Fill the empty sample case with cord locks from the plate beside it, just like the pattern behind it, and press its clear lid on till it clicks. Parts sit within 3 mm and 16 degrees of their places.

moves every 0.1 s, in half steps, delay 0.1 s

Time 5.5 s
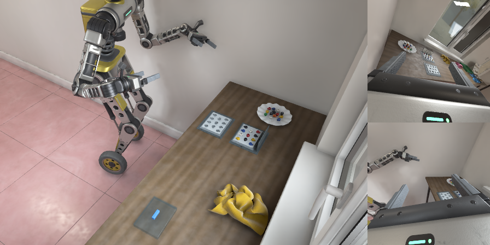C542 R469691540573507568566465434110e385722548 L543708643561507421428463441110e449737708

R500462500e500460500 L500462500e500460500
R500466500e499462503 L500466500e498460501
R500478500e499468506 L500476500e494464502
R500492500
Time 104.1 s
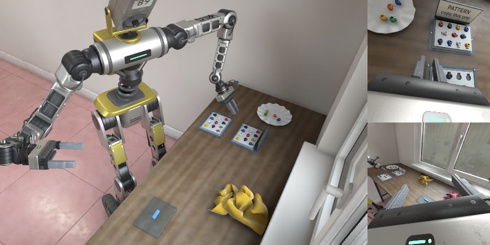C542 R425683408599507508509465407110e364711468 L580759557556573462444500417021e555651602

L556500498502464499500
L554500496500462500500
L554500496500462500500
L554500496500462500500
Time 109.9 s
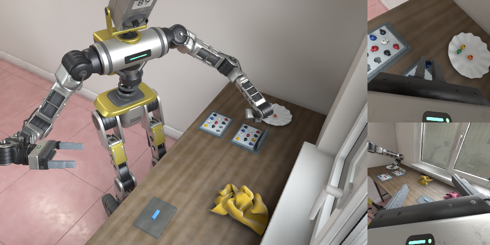C542 R425683408599507508509465407110e364711468 L593754546492573568599499512016e559694566

L450500485500464500500e511480498
L448500486500464500500e507488503
L447500484500462500500e503494508
L446500482500462500500e499500510
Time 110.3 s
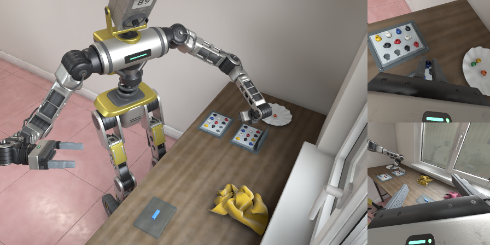C542 R425683408599507508509465407110e364711468 L582754542474573564592499538016e560690565

L444502484500464500500e499500513
L444504484498464501500e499496517
L444506484500464500500e500492519
L440508481500464500500e501494521
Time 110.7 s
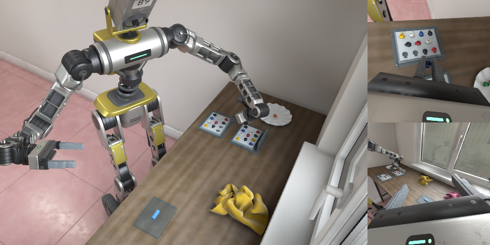C542 R425683408599507508509465407110e364711468 L570755538458573554578499562016e560690568

L440512481500464500500e497500521
L443518482500466500500
L451522484500470500500
L466522488498478501500
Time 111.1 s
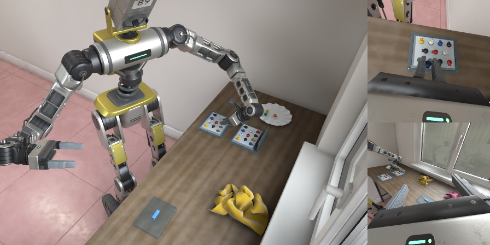C542 R425683408599507508509465407110e364711468 L557757534445573541559499581016e560689573

L482520495498486501500
L492514498
hold
L500502500
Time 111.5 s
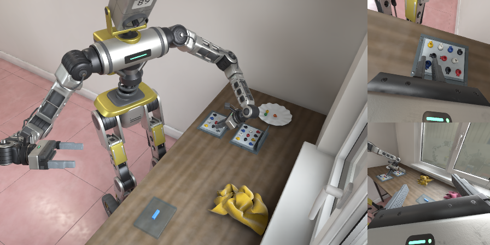C542 R425683408599507508509465407110e364711468 L552761533440573534549500587016e558691574

hold
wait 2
L499510498
L499522498500502500500
L500524500
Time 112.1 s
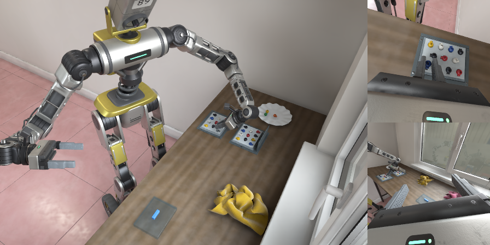C542 R425683408599507508509465407110e364711468 L552762533441573534549500587016e558692574

L502520499
L500514500
L500506500500500500510
L500502500500500500505
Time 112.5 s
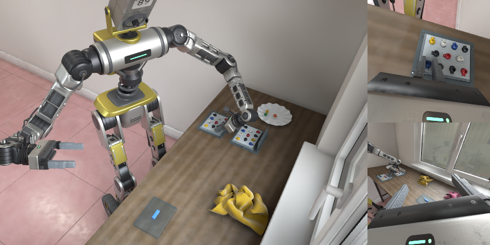C542 R425683408599507508509465407110e364711468 L552767532441573535550500586016e557694572

L500500500
hold
hold
hold
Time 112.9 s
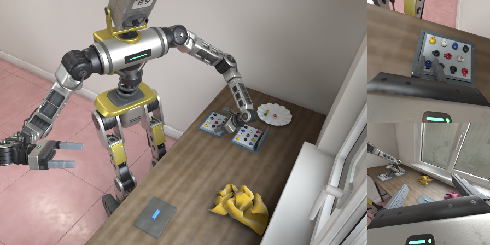C542 R425683408599507508509465407110e364711468 L552767532441573535550500586021e557694572

hold
hold
hold
hold
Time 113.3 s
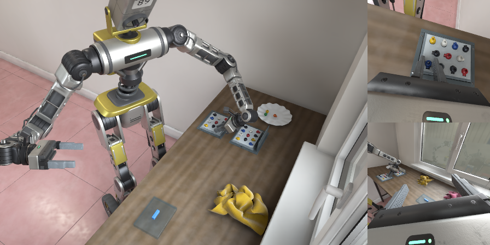C542 R425683408599507508509465407110e364711468 L552767532441573535550500586021e557694572

L500484500500502500500
L504468502500504500500
L524464511500516500500
L543470522500528500500
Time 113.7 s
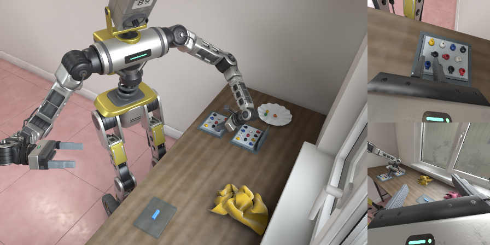C542 R425683408599507508509465407110e364711468 L552764533441573536551500586021e558693573

L556482528500534500500
L560494530500536500500
L559500529500538500500
L559500529500538500500
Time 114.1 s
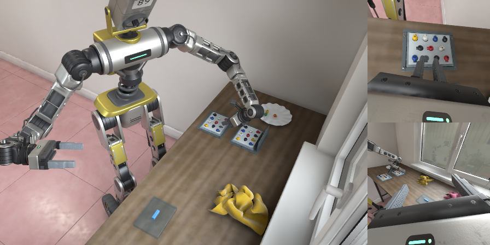C542 R425683408599507508509465407110e364711468 L563759538452573548570500571021e560690571

L559500529502536499500
L556500528502536499500
L555500526500538500500
L555500526500538500500
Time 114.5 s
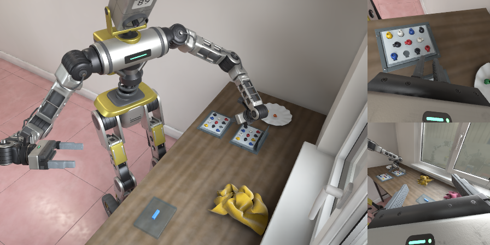C542 R425683408599507508509465407110e364711468 L576759545467573560587499549021e561688568

L553500527500538500500
L554500525499536498500
L554500525499536498500
L554500525500538500500
